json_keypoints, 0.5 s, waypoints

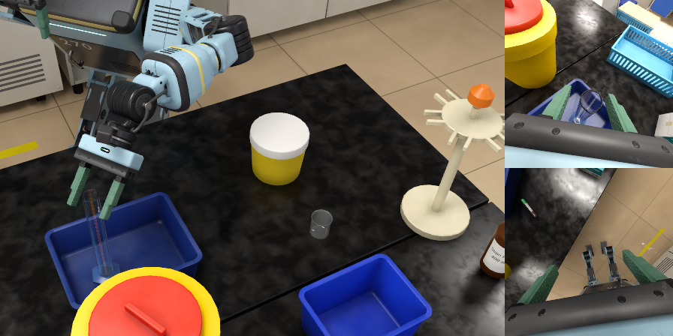R 431 25 348, 0 0 -100, 0 -100 0, 110. L 760 335 233, 76 -13 -64, -16 -99 0, 60. Camera 1399 789 1101, -68 -16 -71, -28 96 5
{"right": {"points": [431.3, 24.6, 468.1, 431.4, 89.6, 348.1, 431.3, -40.4, 348.1]}, "left": {"points": [668.3, 350.4, 309.9, 753.2, 296.0, 233.6, 766.0, 374.7, 233.3]}}

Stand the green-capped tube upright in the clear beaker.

{"right": {"points": [431.1, 24.5, 468.2, 431.2, 89.5, 348.2, 431.1, -40.5, 348.2]}, "left": {"points": [639.7, 342.3, 357.5, 719.9, 291.4, 274.0, 730.1, 370.5, 273.8]}}
